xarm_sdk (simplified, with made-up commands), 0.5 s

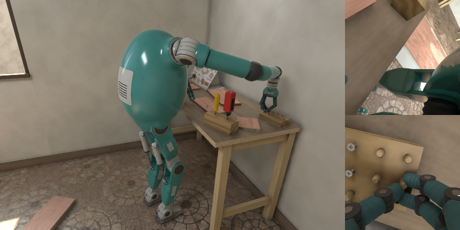R 567 -367 814, 0 0 -100, -21 98 0, 0, tips 0 -7 144, 12 9 147, -12 2 144. L 231 14 877, -31 -76 -57, -70 -22 67, 126, tips 0 75 145, 12 -74 147, -12 -73 147. Base. Camera -623 -1047 1325, 52 75 -41, 83 -56 1
right.set_servo_cartesian([567.2, -366.6, 814.4, 179.8, -0.1, -167.6])
right.set_gripper_position(0)
right.move_thumb(0.0, -6.7, 144.2)
right.move_index(11.5, 8.9, 146.9)
right.move_middle(-11.5, 1.8, 143.5)
left.set_servo_cartesian([231.4, 13.5, 876.6, 130.4, -27.7, -44.1])
left.set_gripper_position(850)
left.move_thumb(0.0, 75.1, 145.4)
left.move_index(11.5, -73.6, 146.8)
left.move_middle(-11.5, -73.4, 146.7)
base.move(0.0, 0.0, 0.0)

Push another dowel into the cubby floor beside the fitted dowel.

right.set_servo_cartesian([567.2, -366.6, 814.6, 179.8, 0.0, -167.6])
right.set_gripper_position(1)
right.move_thumb(0.0, 2.2, 140.3)
right.move_index(11.5, -3.2, 141.9)
right.move_middle(-11.5, -2.2, 141.7)
left.set_servo_cartesian([231.3, 13.5, 876.5, 130.4, -27.7, -44.1])
left.move_thumb(0.0, 75.2, 145.7)
left.move_index(11.5, -73.1, 147.1)
left.move_middle(-11.5, -73.0, 147.0)
base.move(-0.1, 0.0, 0.0)
